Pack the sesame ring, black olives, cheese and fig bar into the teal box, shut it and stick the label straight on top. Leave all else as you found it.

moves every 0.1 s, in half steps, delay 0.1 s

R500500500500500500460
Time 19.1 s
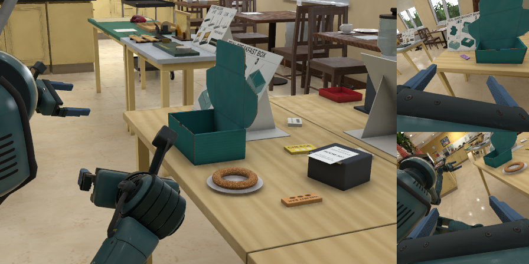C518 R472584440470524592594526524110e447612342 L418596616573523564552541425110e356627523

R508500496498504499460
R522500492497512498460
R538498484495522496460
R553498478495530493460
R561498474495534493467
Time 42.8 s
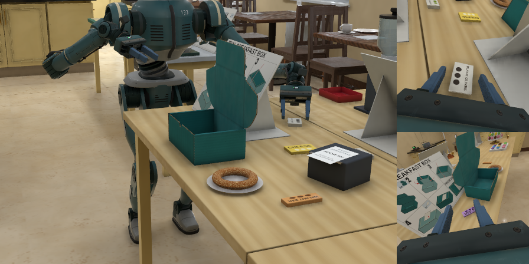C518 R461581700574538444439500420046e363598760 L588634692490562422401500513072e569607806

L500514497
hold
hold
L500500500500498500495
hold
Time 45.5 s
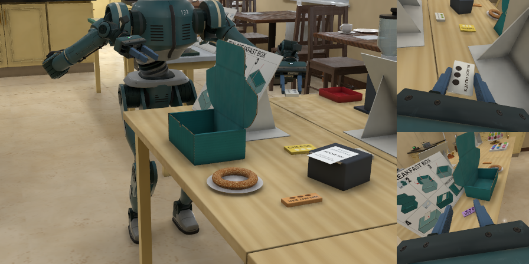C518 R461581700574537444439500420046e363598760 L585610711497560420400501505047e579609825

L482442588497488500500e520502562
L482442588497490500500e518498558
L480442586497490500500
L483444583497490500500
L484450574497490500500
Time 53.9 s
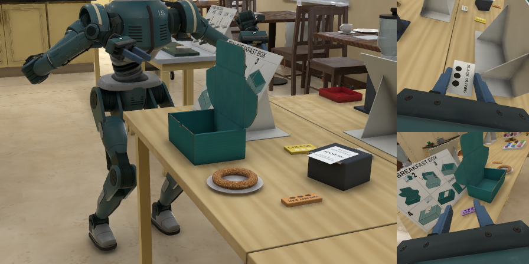C518 R456581693583538459456500410046e349598735 L561593763523566428405499468047e553605860

B494467528
B495465528
B495464530
B494464531
B493463532
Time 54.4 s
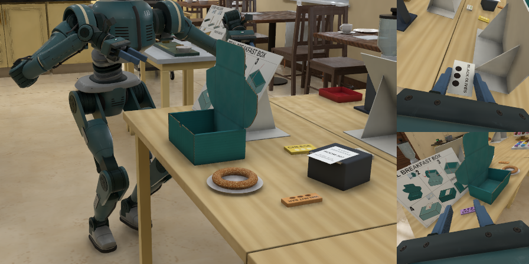C518 R454581689587538468465500406046e343599719 L552593769530566431409500459047e532605865

B493462532
B494461533
B494460533
B493459534
B493459535
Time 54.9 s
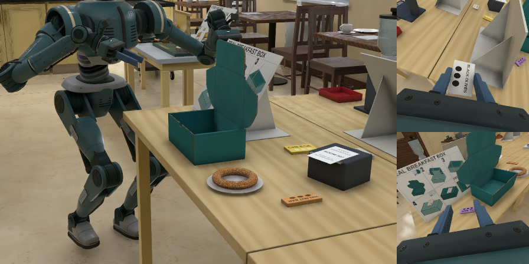C518 R452581685590538478477500403046e338599701 L539593776538566435414499449047e508605869

B493459535
B493458535
B493457536
B493457536
B493457536
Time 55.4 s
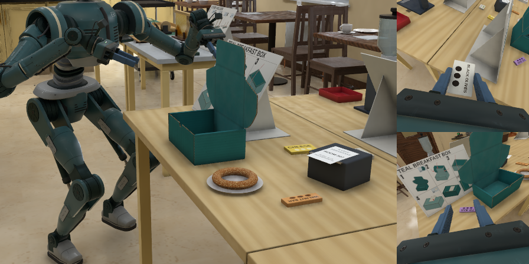C518 R451581679592538490489500401046e336598680 L525593781547566441422499438047e482605869

B493457536
B493457536
B493457536
B494458536
B494458536
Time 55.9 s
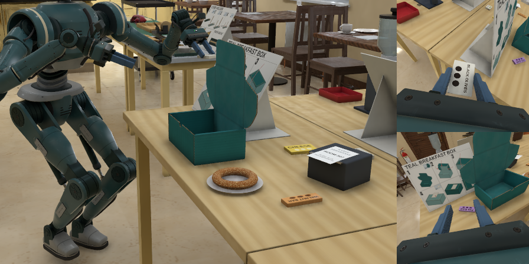C518 R450581674593537502503500400046e336599660 L510593784554566447430499428047e456605866

B493458535
B493459534
B493460534
B494460534
B493460534
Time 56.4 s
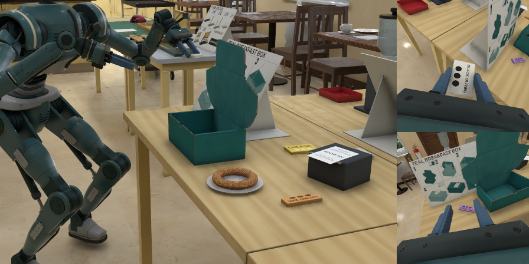C518 R450581669592538514515500401046e338599640 L496593786560566454440499420047e432605860

B493461533
B494463532
B494464531
B494464530
B494465529
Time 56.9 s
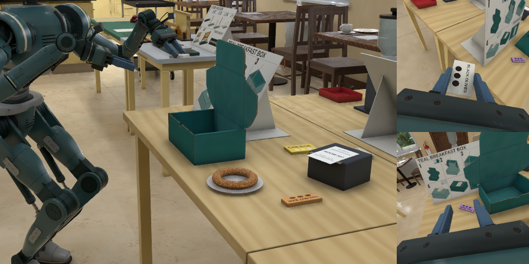C518 R450581664589538525526500404046e343599623 L482593786565566462450499414047e410605852

B495466528
B495468527
B495470526
B494471524
B495472523
